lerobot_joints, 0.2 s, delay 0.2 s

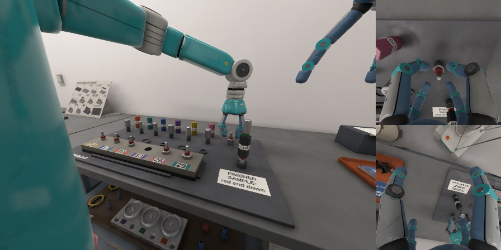R joints 105 19 -67 77 102 -98 -8, 417 45 1094, 0 0 -100, 0 100 0, 126, tips 0 -73 123, 72 0 123, 0 72 123, -72 0 123. L joints 89 56 -98 78 -75 70 21, 544 304 910, -1 -1 -100, 97 -26 -1, 43, tips 0 28 123, 28 0 123, 0 -29 123, -28 0 124. Torso joints 442. Base. Head 50 18. Camera 137 71 1080, 61 73 -30, 77 -64 0
{"right_j1.pos": 105.1, "right_j2.pos": 19.0, "right_j3.pos": -67.0, "right_j4.pos": 77.3, "right_j5.pos": 102.2, "right_j6.pos": -98.5, "right_j7.pos": -8.4, "right_grip.pos": 100, "right_thumb_x.pos": 0.0, "right_thumb_y.pos": -72.6, "right_thumb_z.pos": 123.2, "right_index_x.pos": 72.4, "right_index_y.pos": 0.0, "right_index_z.pos": 123.3, "right_middle_x.pos": 0.0, "right_middle_y.pos": 72.4, "right_middle_z.pos": 123.3, "right_ring_x.pos": -72.4, "right_ring_y.pos": 0.0, "right_ring_z.pos": 123.3, "left_j1.pos": 89.4, "left_j2.pos": 56.1, "left_j3.pos": -98.1, "left_j4.pos": 78.2, "left_j5.pos": -74.8, "left_j6.pos": 69.9, "left_j7.pos": 21.0, "left_grip.pos": 34, "left_thumb_x.pos": 0.0, "left_thumb_y.pos": 27.6, "left_thumb_z.pos": 123.4, "left_index_x.pos": 28.4, "left_index_y.pos": 0.0, "left_index_z.pos": 123.0, "left_middle_x.pos": 0.0, "left_middle_y.pos": -28.8, "left_middle_z.pos": 123.3, "left_ring_x.pos": -28.2, "left_ring_y.pos": 0.0, "left_ring_z.pos": 123.6, "t1.pos": 442.1, "forward.pos": 0.0, "left.pos": 0.0, "turn_left.pos": 0.0, "pan.pos": 50.0, "tilt.pos": 17.5}

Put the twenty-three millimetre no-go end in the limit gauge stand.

{"right_j1.pos": 105.1, "right_j2.pos": 19.0, "right_j3.pos": -67.0, "right_j4.pos": 77.2, "right_j5.pos": 102.2, "right_j6.pos": -98.5, "right_j7.pos": -8.4, "right_grip.pos": 100, "right_thumb_x.pos": 0.0, "right_thumb_y.pos": -72.5, "right_thumb_z.pos": 123.2, "right_index_x.pos": 72.3, "right_index_y.pos": 0.0, "right_index_z.pos": 123.3, "right_middle_x.pos": 0.0, "right_middle_y.pos": 72.3, "right_middle_z.pos": 123.3, "right_ring_x.pos": -72.3, "right_ring_y.pos": 0.0, "right_ring_z.pos": 123.3, "left_j1.pos": 87.2, "left_j2.pos": 54.9, "left_j3.pos": -98.5, "left_j4.pos": 77.3, "left_j5.pos": -76.0, "left_j6.pos": 67.7, "left_j7.pos": 20.9, "left_grip.pos": 8, "left_thumb_x.pos": 0.0, "left_thumb_y.pos": 8.6, "left_thumb_z.pos": 118.4, "left_index_x.pos": 5.4, "left_index_y.pos": 0.0, "left_index_z.pos": 116.1, "left_middle_x.pos": 0.0, "left_middle_y.pos": -5.2, "left_middle_z.pos": 116.4, "left_ring_x.pos": -3.4, "left_ring_y.pos": 0.0, "left_ring_z.pos": 115.7, "t1.pos": 442.1, "forward.pos": 0.0, "left.pos": 0.0, "turn_left.pos": 0.0, "pan.pos": 50.0, "tilt.pos": 17.5}
